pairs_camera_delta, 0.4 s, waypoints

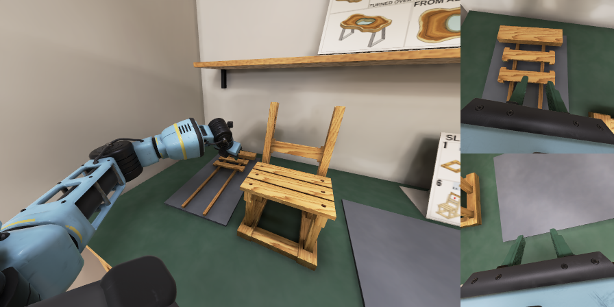R 375 257 121, 25 51 82, 89 21 -41, 52. L 8 11 720, 21 42 88, 87 33 -37, 37. Base. Head 43 26. Camera 434, 0 -90 -44

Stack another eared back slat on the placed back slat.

R: position x=+0 y=+0 z=+0 | L: position x=-8 y=+4 z=+75 rotation rx=-6.8 ry=-3.4 rz=-6.9 | base forward=+0 left=+0 turn_left=+0.0 | head pan=-0.1 tilt=+0.0
